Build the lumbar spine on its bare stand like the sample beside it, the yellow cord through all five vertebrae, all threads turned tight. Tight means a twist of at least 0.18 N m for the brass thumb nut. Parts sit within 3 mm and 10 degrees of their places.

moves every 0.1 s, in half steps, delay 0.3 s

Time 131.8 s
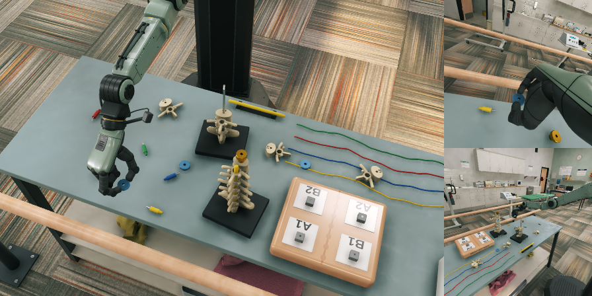C554 R430751402526594478442497419013t523533629i524577632m508554578r486551570e461679519

R500500500
R502500501
R516488502500494500500
R536474506500486500500
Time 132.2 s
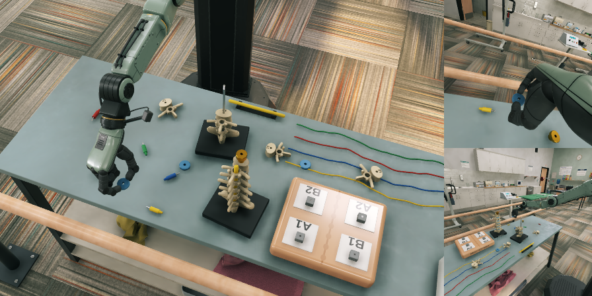C554 R430750401526594478442497419013t523533629i524577632m508554578r486551570e460676518

R551466510498480499500
R560464517498478499500t500503499i501494497r500500499
R564464522500480500500i501493497m500500499
R560466530500484500500t500504498i501492496r500501498
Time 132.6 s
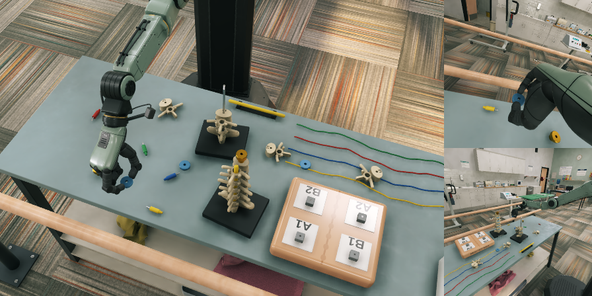C554 R434748402527594479446497416013t523533629i524577632m508554578r486551570e462680521

R557466537501486498500t500505497m500500498
R557466545501490498500t500506497i502491496
R559464551501492498500r500500499
R561464558501492498500
